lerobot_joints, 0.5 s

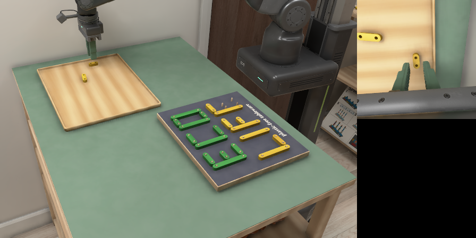R joints 10 64 44 0 72 -16, 732 -191 50, 0 0 -100, 9 -100 0, 24. Torso joints 470. Base. Camera 932 1029 654, -33 -74 -59, -92 39 3
{"j1.pos": 10.4, "j2.pos": 64.2, "j3.pos": 43.6, "j4.pos": -0.3, "j5.pos": 71.8, "j6.pos": -15.6, "grip.pos": 22, "t1.pos": 470.2, "forward.pos": 0.0, "left.pos": 0.0, "turn_left.pos": 0.0}

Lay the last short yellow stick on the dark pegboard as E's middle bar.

{"j1.pos": 10.5, "j2.pos": 66.3, "j3.pos": 44.5, "j4.pos": -0.3, "j5.pos": 69.0, "j6.pos": -15.7, "grip.pos": 22, "t1.pos": 470.3, "forward.pos": -0.1, "left.pos": 0.0, "turn_left.pos": 0.0}
